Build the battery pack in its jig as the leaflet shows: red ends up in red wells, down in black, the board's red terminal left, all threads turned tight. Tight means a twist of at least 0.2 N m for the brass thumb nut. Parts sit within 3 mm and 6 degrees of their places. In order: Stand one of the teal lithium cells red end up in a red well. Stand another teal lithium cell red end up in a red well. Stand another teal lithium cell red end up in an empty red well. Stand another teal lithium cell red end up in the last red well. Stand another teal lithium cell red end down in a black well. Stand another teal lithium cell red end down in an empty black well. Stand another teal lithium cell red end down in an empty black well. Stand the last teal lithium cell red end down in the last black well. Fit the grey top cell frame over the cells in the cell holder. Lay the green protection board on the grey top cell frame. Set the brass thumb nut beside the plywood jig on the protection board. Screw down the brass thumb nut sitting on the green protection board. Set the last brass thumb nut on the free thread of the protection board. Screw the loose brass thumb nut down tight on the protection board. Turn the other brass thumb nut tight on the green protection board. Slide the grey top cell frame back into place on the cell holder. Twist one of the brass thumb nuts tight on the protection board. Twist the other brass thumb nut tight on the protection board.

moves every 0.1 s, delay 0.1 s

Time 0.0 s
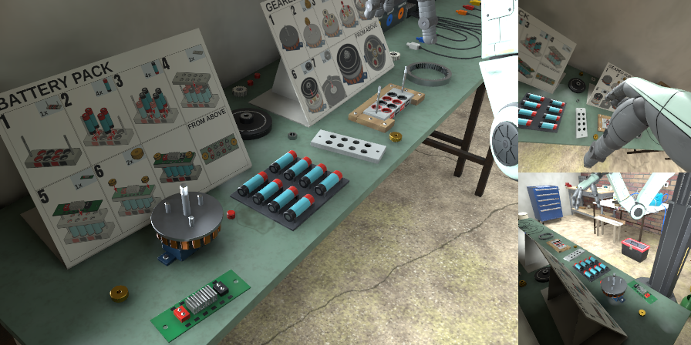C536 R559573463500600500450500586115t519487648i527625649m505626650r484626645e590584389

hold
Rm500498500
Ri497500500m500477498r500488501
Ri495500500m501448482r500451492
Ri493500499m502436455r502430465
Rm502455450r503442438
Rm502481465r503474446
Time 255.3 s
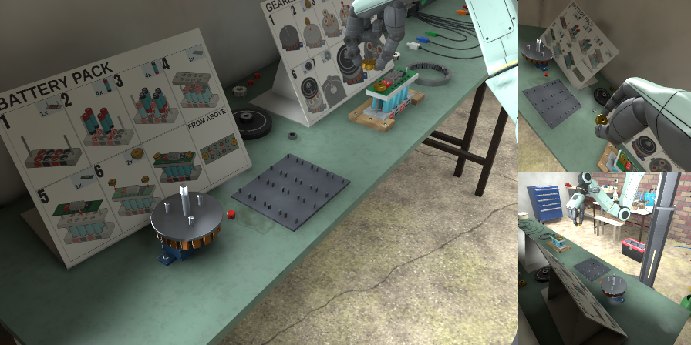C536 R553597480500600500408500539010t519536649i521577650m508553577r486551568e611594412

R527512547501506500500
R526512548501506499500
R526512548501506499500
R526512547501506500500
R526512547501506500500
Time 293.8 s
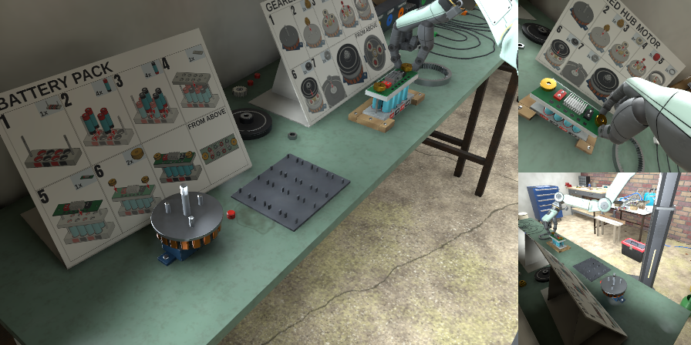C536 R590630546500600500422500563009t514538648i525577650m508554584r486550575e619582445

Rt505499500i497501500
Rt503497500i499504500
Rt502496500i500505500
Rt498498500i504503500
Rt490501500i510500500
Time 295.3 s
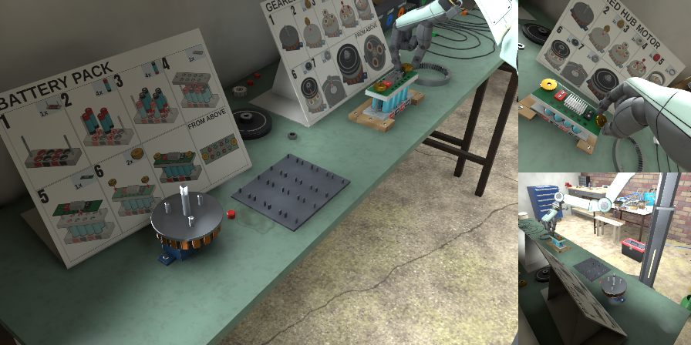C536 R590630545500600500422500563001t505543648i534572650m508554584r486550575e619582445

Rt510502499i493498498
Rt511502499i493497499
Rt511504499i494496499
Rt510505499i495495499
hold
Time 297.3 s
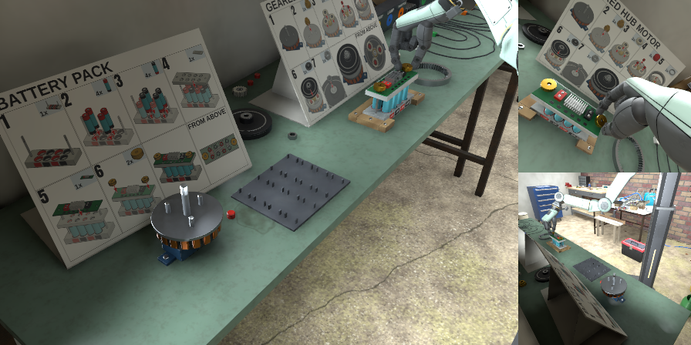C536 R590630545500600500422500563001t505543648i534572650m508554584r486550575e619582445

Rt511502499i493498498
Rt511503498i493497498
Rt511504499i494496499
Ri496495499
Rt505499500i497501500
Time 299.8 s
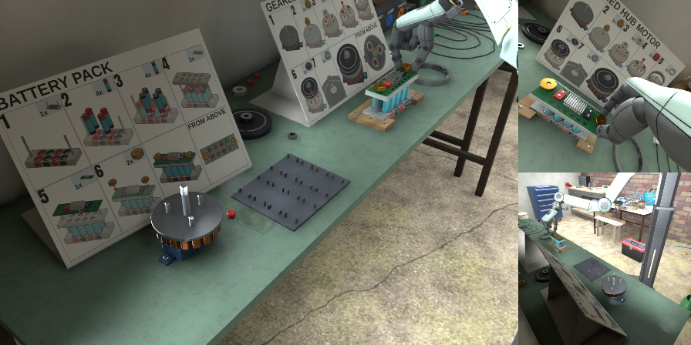C536 R590630546500600500422500563010t517537649i521577650m508554584r486550575e619582445

Rt502496499i499505499
Rt499497499i503504499
Rt492500500i509501500
Rt486505500i514496500
Rt485509500i515492500
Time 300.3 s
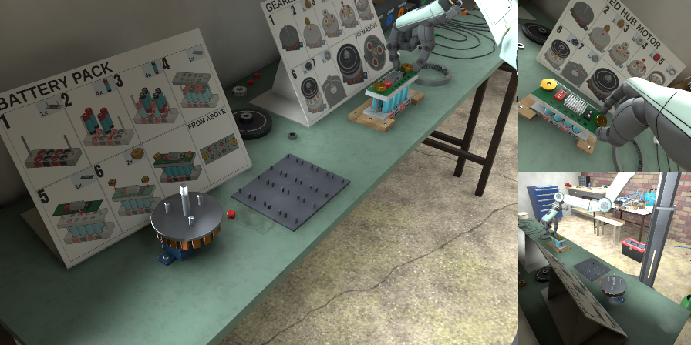C536 R590630545500600500422500563016t513533648i527581650m508554584r486550575e619582445

Rt491509500i509492500
Rt498508500i501493500
Rt504508500i496492499
Rt506507499i495493498
Rt506503500i496496499
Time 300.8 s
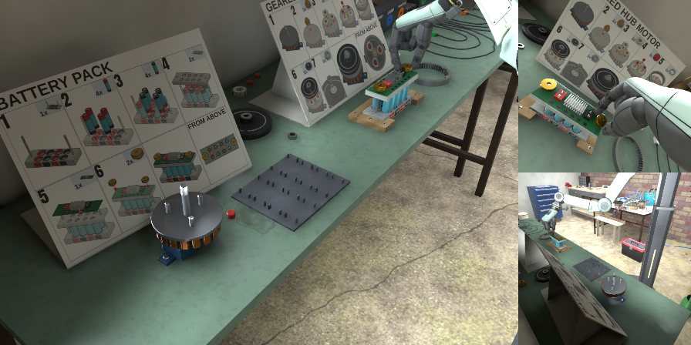C536 R590630545500600500422500563000t503545649i536571650m508554584r486550575e619582445

Rt506502500
Rt508502500i496497499
Rt509501499i495498498
Rt510501499i493498498
Rt511502498i492498498
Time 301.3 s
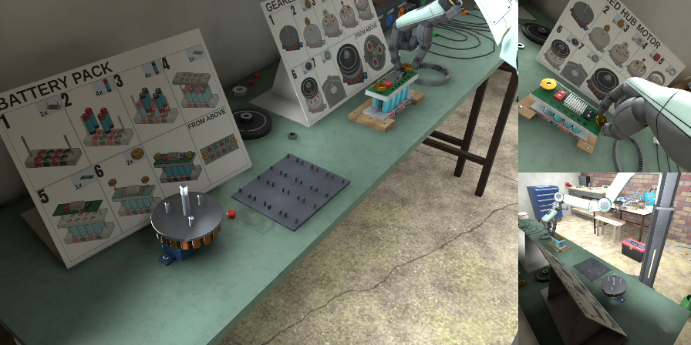C536 R590630546500600500422500563004t507541648i531574650m508554584r486550575e619582445

Rt511503499i493497499
Rt510505499i494496499
Rt508506499
Rt504499500i498502500
Rt503496500i500505500
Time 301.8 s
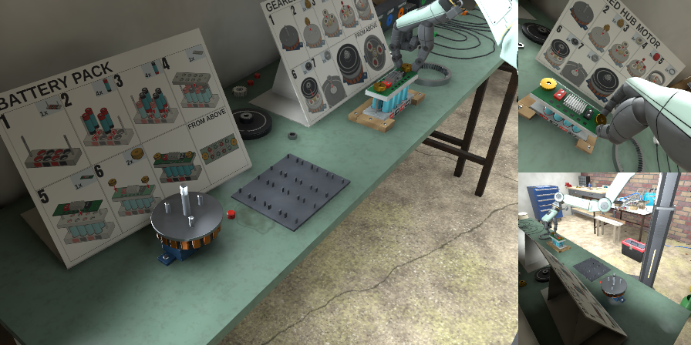C536 R590630546500600500422500563010t517537649i521577650m508554584r486550575e619582445

Rt501496500i501505500
Rt495498500i506502500
Rt488503500i512498500
Rt484507500i515493500
Rt488509499i511492499
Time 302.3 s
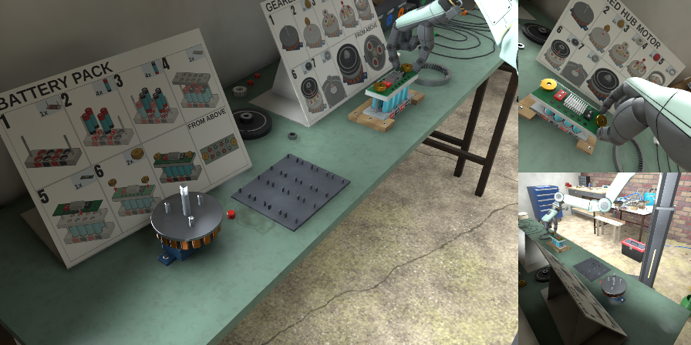C536 R590630545500600500422500563014t510534649i531580650m508554584r486550575e619582445

Rt495509499i504492499
Rt502508499i498493499
Rt506508499i496493499
Rt506504500i496495499
Rt506503500i496496499
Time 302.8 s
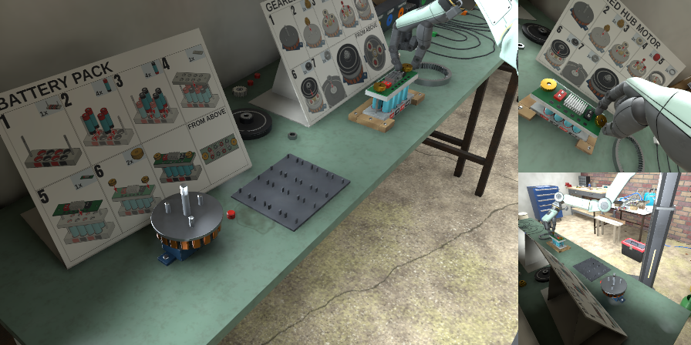C536 R590630545501600500422500563000t504545648i536571650m508554584r486550575e619582445

Rt507502500i496497499
Rt508501500i495498499
Rt510501499i494498498
Rt511502499i493498499
Rt511503499i493497499
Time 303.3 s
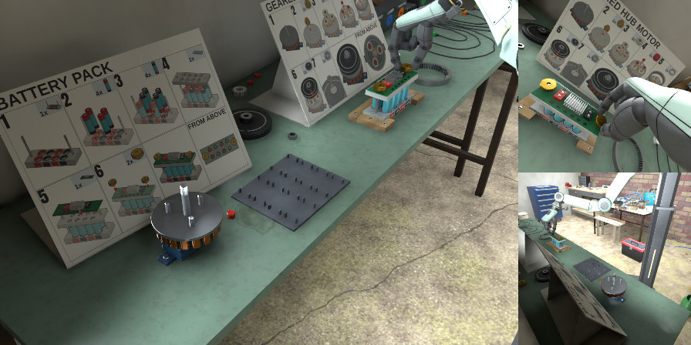C536 R590630546500600500422500563005t509540648i530575650m508554584r486550575e619582445

Rt510504499i493496499
Rt509506498
Rt505500500i497501500
Rt504497500i499504500
Rt503496500i500505500
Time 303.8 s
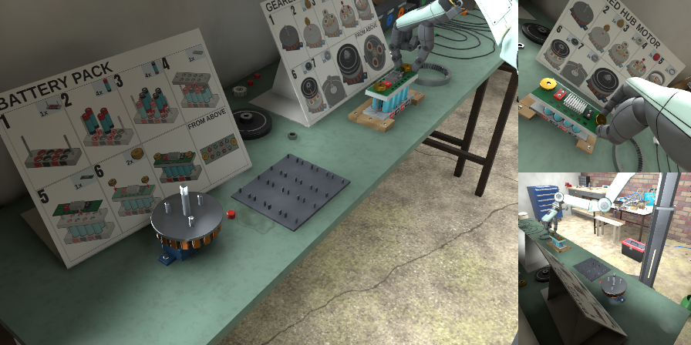C536 R590630546500600500422500563011t517536649i521578650m508554584r486550575e619582445

Rt498497499i504504499
R500500500t490501500i510500500
Rt484506500i514495500
Rt485509500i513492500
Rt492509499i507492499
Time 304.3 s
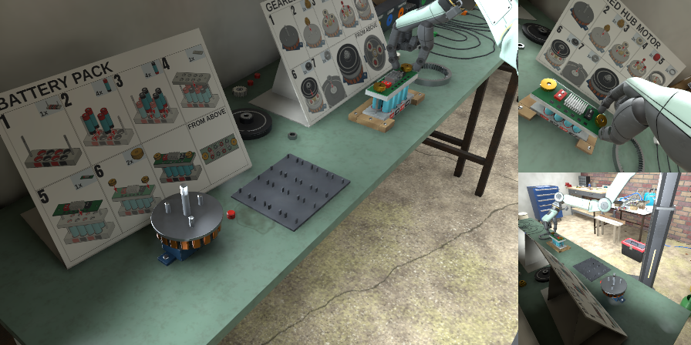C536 R590630545500600500422500563011t506536649i534579650m508554584r486550575e619582445

Rt500508499i500492499
Rt505508500i496492499
Rt506507500i495493499
Rt506503500i496496499
Rt506502500i496497499
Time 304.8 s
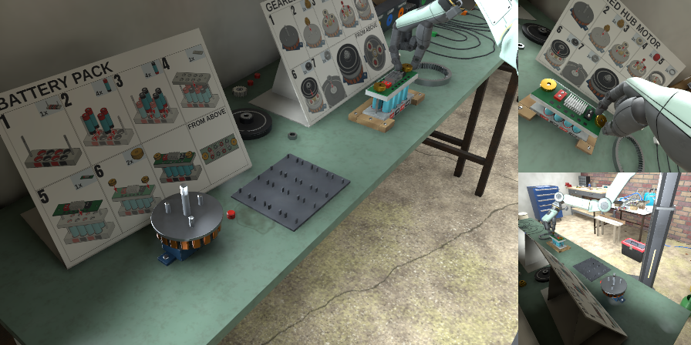C536 R590630545500600500422500563000t504545649i535571650m508554584r486550575e619582445

Rt508501499i496498498
Rt509501499i494498498
Rt511502499i494498498
Rt511502499i493497499
Rt511504499i493496499
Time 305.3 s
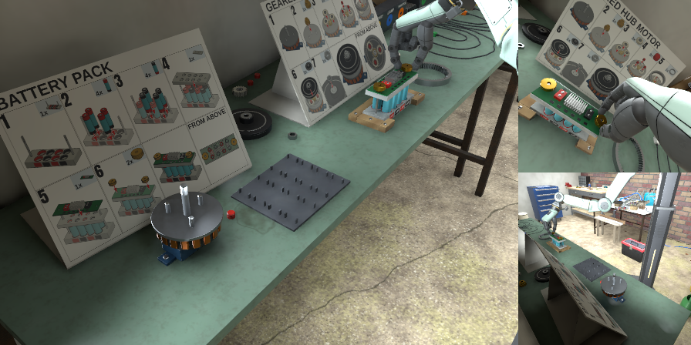C536 R590630546500600500422500563007t510539648i528575650m508554584r486550575e619582445

Rt510505499i494496499
hold
Rt504498500i498503500
Rt503495500i499505500
Rt501496500i502505500
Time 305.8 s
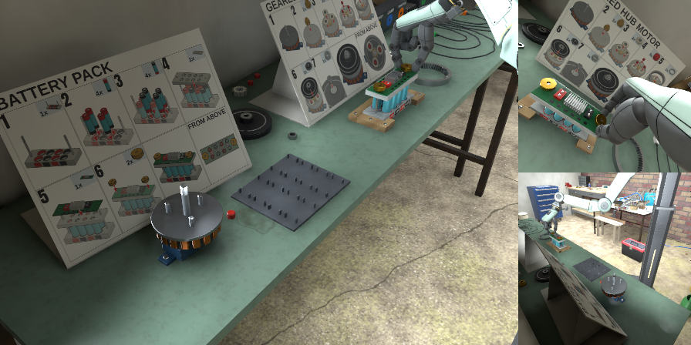C536 R590630546500600500422500563012t518536649i521578650m508554584r486550575e619582445

Rt494499500i508502500
Rt486504500i513497500
Rt484508500i514492500
Rt489509499i510492499
Rt497508499i503492499
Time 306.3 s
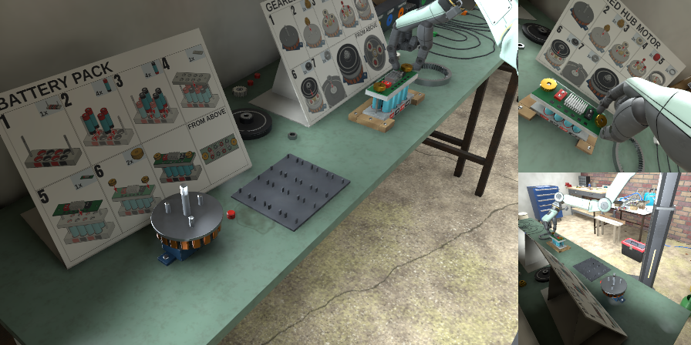C536 R590630545500600500422500563009t503538649i536576650m508554584r486550575e619582445

Rt504508499i498493499
Rt506508499i495492499
Rt506504500i496495499
Rt506502500i496497499
Rt507501500i496497499
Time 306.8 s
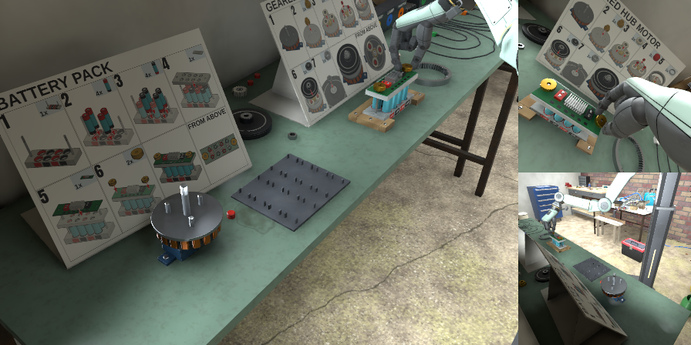C536 R590630545500600500422500563000t504545648i536571650m508554584r486550575e619582445

Rt508501500i494498499
Rt510501499i494498498
Rt511502499i493498498
Rt512503499i493497498
Rt511504499i493496499
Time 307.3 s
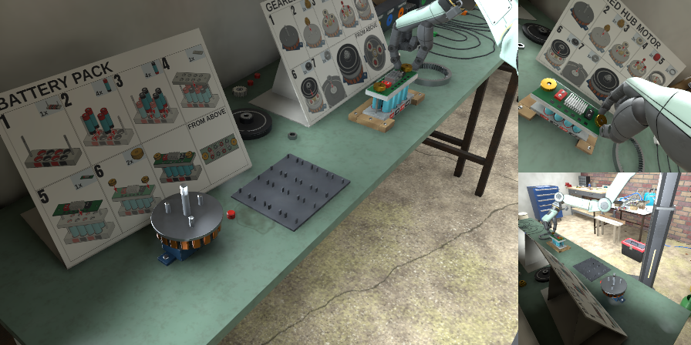C536 R590630546500600500422500563007t510539648i527576650m508554584r486550575e619582445

Rt510505499
Rt506499500i497502500
Rt505496500i499505500
Rt503496500i500505500
Rt497498500i505503500
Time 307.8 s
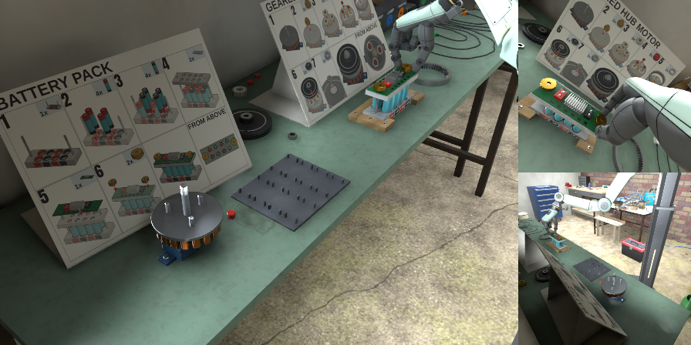C536 R590630546500600500422500563014t519534649i521580650m508554584r486550575e619582445

Rt489502500i511498500
Rt485506500i515494500
Rt486509500i513492500
Rt494509499i506492499
Rt501508499i499492499
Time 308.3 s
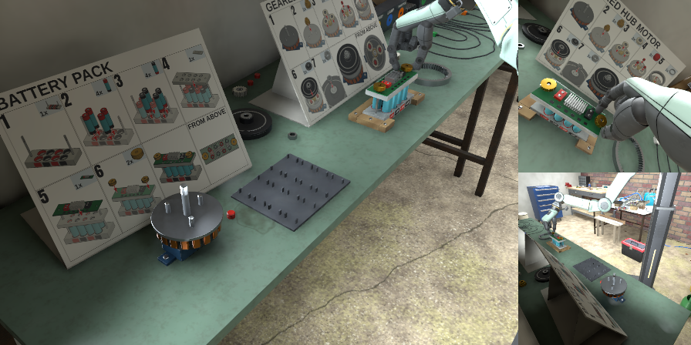C536 R590630545500600500422500563006t502539649i538575650m508554584r486550575e619582445

Rt506508499i495492498
Rt506504500i495494499
Rt506503500i496496499
Rt507502500i496497499
Rt508501500i495498499
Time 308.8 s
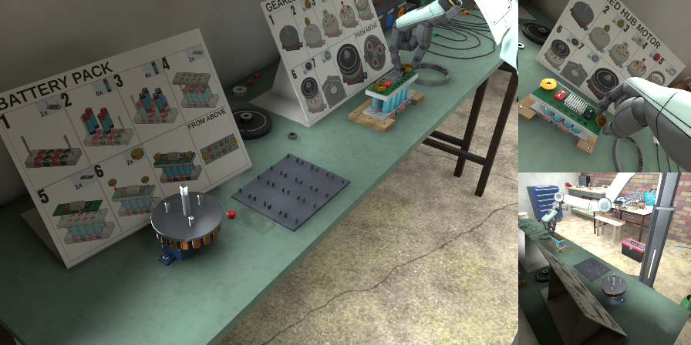C536 R590630546500600500422500563000t504545648i535571650m508554584r486550575e619582445

Rt510501499i494498498
Rt511501499i493498498
Rt512501499i493497498
Rt513502500i494497499
Rt513504500i495496499
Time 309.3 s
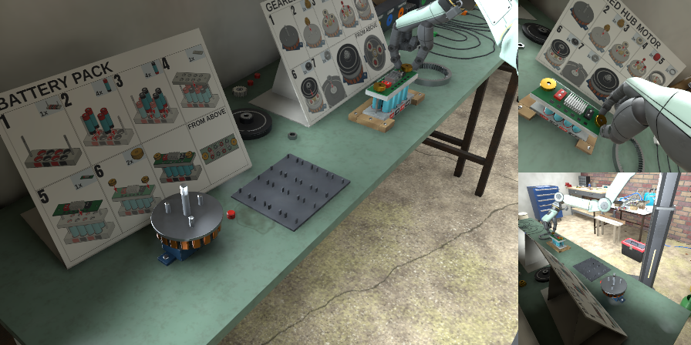C536 R590630546500600500422500563007t510540647i526576650m508554584r486550575e619582445

Rt510504499
Rt507501499i498499499
Rt506496500i499504500
Rt505494500i499506500
hold
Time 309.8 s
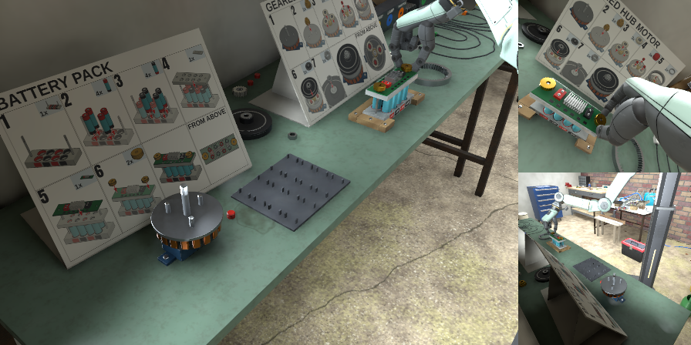C536 R590630546500600500422500563012t518535648i521579650m508554584r486550575e619582445

Rt501498500
hold
hold
R500500500
Rt500499500i500499500m500499504r500499503
Rt500499501m500498505r500498505
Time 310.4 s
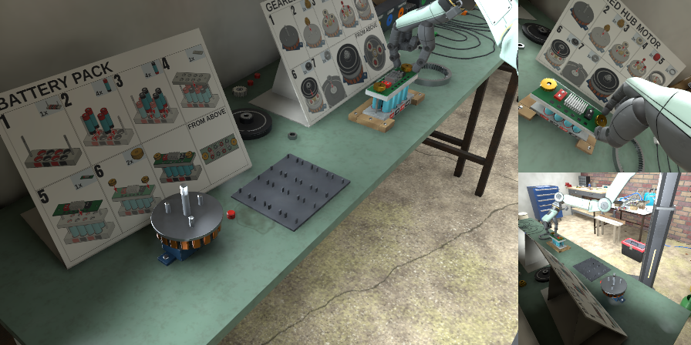C536 R590630545500600500422500563017t519532648i520582650m508554584r486550575e619582445

Rt500498501i499500500m500499505
R500493500
R500482499
R495473494
R488469486
